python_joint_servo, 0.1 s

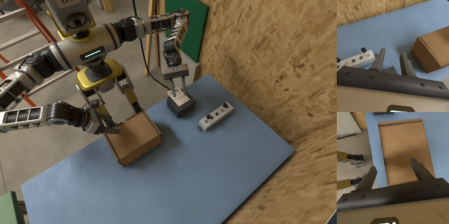R joints 98 54 -89 113 -73 60 -36, 437 -94 1021, 17 57 -80, 98 0 21, 84. L joints 90 74 -81 126 -115 49 23, 499 221 1061, 76 -34 -55, -52 -83 -20, 36. Torso joints 379. Base. Camera 829 -76 1656, -41 29 -86, 59 81 -1
right.servo_j([1.708, 0.940, -1.545, 1.978, -1.283, 1.042, -0.625])
right.gripper.move(0.084)
left.servo_j([1.575, 1.300, -1.406, 2.195, -2.004, 0.854, 0.404])
left.gripper.move(0.036)
torso.move(0.379)
base.move(0.000, 0.000, 0.000)

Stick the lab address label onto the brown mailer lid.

right.servo_j([1.708, 0.940, -1.545, 1.978, -1.283, 1.041, -0.626])
left.servo_j([1.540, 1.400, -1.421, 2.202, -1.914, 0.699, 0.124])
left.gripper.move(0.039)
